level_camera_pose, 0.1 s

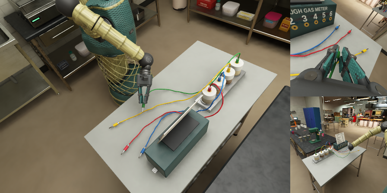R -145 862 628, -16 60 -78, -98 -1 20, 14. Camera 968, -12 79 60, 99 15 0
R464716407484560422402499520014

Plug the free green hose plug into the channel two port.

R468716405497560420400500503000
